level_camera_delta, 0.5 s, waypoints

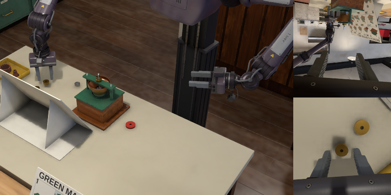R -418 1165 1549, 0 100 0, -98 0 -18, 44. L 205 972 1303, -97 12 21, -21 0 -98, 53. Base. Camera 1200, 2 63 77, 100 -3 0

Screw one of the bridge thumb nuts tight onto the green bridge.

R501519499500500500500 L500500500 B500500500
